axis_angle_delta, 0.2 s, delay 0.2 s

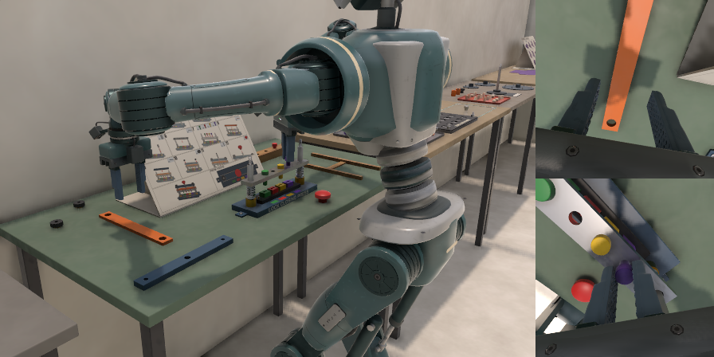R 322 -50 113, 0 0 -100, 87 -50 0, 17. L 467 370 98, -1 0 -100, 0 -100 0, 50. Base. Camera -470 994 502, 60 -73 -33, -77 -64 0

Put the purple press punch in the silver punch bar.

right position: 0.0 0.0 -1.4; rotation: 0.52 -0.76 0.39 0.1; gripper: 0.0
left position: 0.0 0.0 0.0
base: 0.0 0.0 0.0
